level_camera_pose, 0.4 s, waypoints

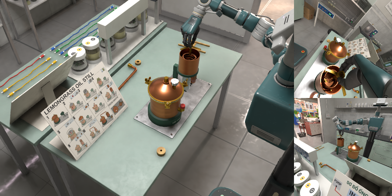R 216 921 1254, 1 100 0, -69 0 -73, 18, tips 15 30 124, 23 61 125, 6 63 125, -10 43 56, -22 42 51. Base. Camera 1250, -1 73 69, 100 1 0
R554730563501600500431500427018t500500500i500500500m500500500r500500500l500500500 B500500500

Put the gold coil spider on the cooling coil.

R555734563499600499430499429003t500511497i499495499m500493497
